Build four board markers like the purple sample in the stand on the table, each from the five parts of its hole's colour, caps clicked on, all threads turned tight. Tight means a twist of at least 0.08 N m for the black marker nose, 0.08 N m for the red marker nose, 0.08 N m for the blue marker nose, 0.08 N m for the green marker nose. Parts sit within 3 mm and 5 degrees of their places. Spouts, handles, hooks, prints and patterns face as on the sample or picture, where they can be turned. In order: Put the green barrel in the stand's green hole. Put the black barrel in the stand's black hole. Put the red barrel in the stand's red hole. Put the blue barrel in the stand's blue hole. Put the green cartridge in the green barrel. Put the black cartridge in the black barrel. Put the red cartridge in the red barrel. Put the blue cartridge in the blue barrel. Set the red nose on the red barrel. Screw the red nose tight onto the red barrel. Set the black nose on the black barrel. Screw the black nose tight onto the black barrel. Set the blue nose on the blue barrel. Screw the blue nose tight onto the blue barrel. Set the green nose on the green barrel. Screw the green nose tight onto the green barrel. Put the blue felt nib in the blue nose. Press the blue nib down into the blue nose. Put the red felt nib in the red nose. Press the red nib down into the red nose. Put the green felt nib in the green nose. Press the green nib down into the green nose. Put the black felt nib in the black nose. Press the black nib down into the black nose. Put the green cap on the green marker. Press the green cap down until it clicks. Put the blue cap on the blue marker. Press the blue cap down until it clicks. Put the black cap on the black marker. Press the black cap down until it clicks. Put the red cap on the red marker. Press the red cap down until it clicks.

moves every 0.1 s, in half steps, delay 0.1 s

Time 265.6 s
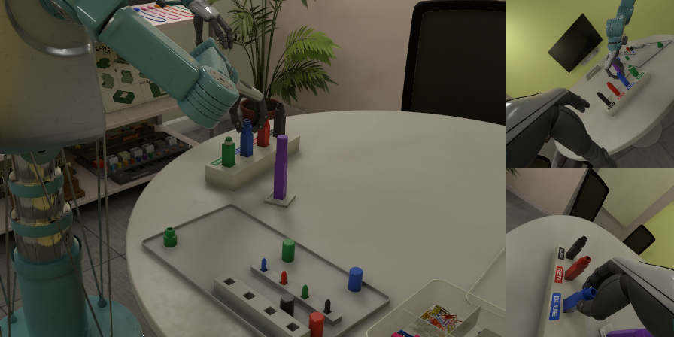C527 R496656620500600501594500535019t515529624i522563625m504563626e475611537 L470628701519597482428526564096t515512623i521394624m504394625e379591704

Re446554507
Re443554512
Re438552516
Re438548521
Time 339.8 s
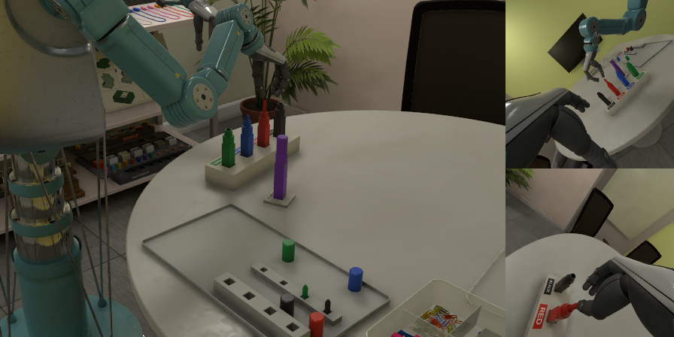C527 R511639637500600500589500546020t515529624i522564625m504565625e467619562 L470628701519597482428526564096t515512623i521394624m504394625e379591704

R501510498
R500508500
R500508500
R500508500
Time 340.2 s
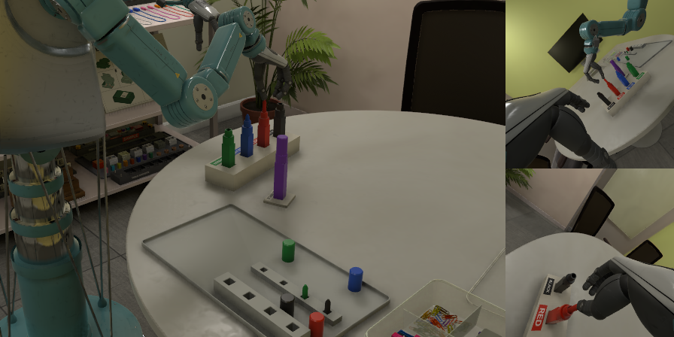C527 R511641637500600500589500546020t515529624i522564625m504565625e467619561 L470628701519597482428526564096t515512623i521394624m504394625e379591704

R499510497
R499514497
R501518498t500499500
R500520500
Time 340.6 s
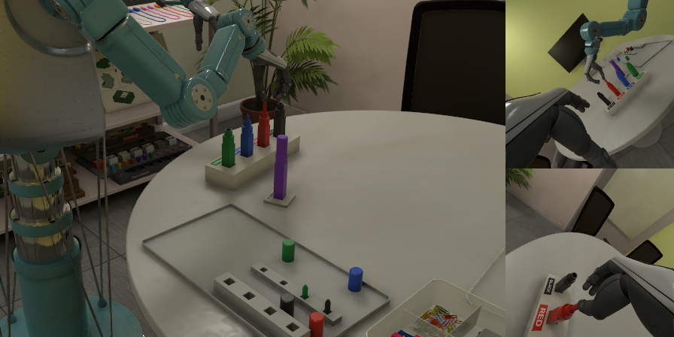C527 R511642637500600500589500546019t515530624i522564625m504565625e466619561 L470628701519597482428526564096t515512623i521394624m504394625e379591704

R498522499
R498522499t501498501
R501522498t501497501
R501522498
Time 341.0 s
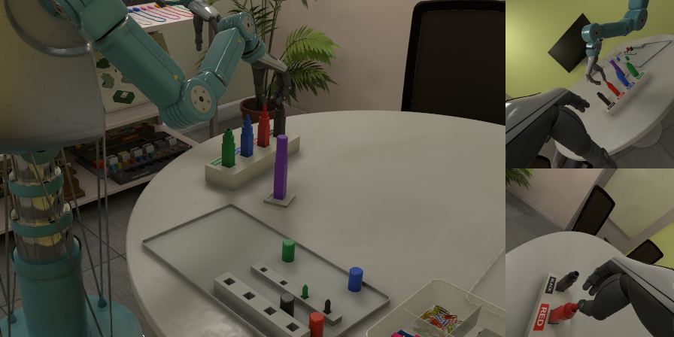C527 R511644637500600500589500545019t515530624i522564625m504565625e466620561 L470628701519597482428526564096t515512623i521394624m504394625e379591704

Rt501497501
hold
hold
Rt501498501
R499500495
